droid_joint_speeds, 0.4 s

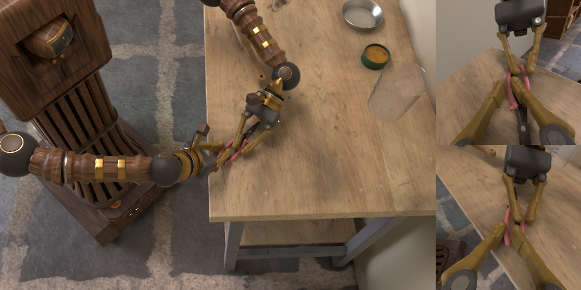R joints 86 3 81 50 138 43 -61, 598 129 17, 8 79 -61, 100 -10 0, 9. L joints 84 34 80 49 -20 -65 86, 627 171 17, 11 -88 -47, -99 -12 0, 8. Torso joints 340. Camera 908 -234 954, -31 35 -88, 73 68 1

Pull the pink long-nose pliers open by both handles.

[0.11, 0.12, -0.21, 0.38, -0.03, -0.39, 0.32, 0.94, 0.04, 0.20, -0.06, 0.41, -0.02, 0.53, 0.23, 0.94, 0.004]
